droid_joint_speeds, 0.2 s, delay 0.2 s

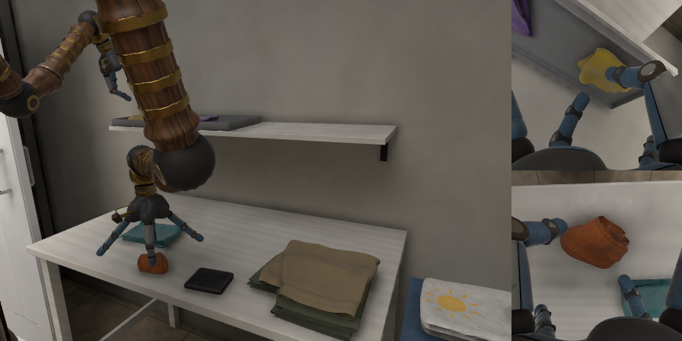R joints 14 19 -75 80 19 -86 16, 474 101 59, 0 0 -100, 73 68 0, 111, tips 0 -66 179, 146 0 157, 0 65 179, -144 0 159. L joints 38 41 -22 95 30 -106 -18, 805 453 515, 45 -12 -89, -85 23 -46, 40, tips 0 30 179, 146 0 157, 0 -30 179, -146 0 157. Torso joints 645. Base. Camera -216 -629 545, 85 45 -25, 46 -89 -3

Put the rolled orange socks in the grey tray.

[-0.11, 0.01, 0.04, -0.20, 0.02, 0.17, 0.01, 0.44, 0.000, -0.008, -0.001, 0.000, 0.000, 0.000, 0.000, 0.019, -0.001, 0.001, 0.000, 0.007, 0.00, 0.00, 0.00, 0.00, 0.00, 0.00, 0.00, 0.79, 0.000, 0.000, 0.000, 0.000, 0.000, 0.000, 0.000, 0.000, 0.000, 0.000, 0.000, 0.000, 0.000, 0.000, 0.000, 0.00]
